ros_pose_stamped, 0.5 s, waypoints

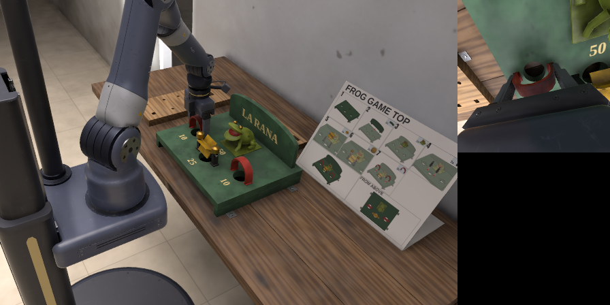R 399 166 72, 1 0 -100, 0 -100 0, 77. Base. Camera -184 -812 832, 47 65 -60, 83 -55 7
pose: {position: {x: 0.3991, y: 0.1657, z: 0.0717}, orientation: {x: 1.000, y: 0.002, z: 0.003, w: 0.002}}
gripper: {position: 0.0766}
base: {forward: 0.0000, left: 0.0000, turn_left: 0.000}

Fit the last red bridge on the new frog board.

pose: {position: {x: 0.3985, y: 0.1656, z: 0.0694}, orientation: {x: 1.000, y: -0.002, z: 0.003, w: 0.001}}
gripper: {position: 0.0876}
base: {forward: 0.0001, left: -0.0002, turn_left: 0.000}
